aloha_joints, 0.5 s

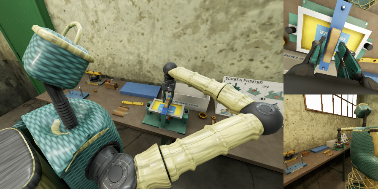R joints 106 38 86 113 104 91 -123, 647 -59 185, -1 -1 -100, -31 95 -1, 34. Torso joints 588. Base. Camera -30 -415 762, 61 54 -57, 64 -77 -4
[1.858, 0.655, 1.494, 1.968, 1.824, 1.587, -2.151, 0.31, 0.588, 0.000, 0.000, 0.000]

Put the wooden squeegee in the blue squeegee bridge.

[1.948, 0.675, 1.562, 1.981, 1.937, 1.671, -2.134, 0.52, 0.588, 0.000, 0.000, 0.000]
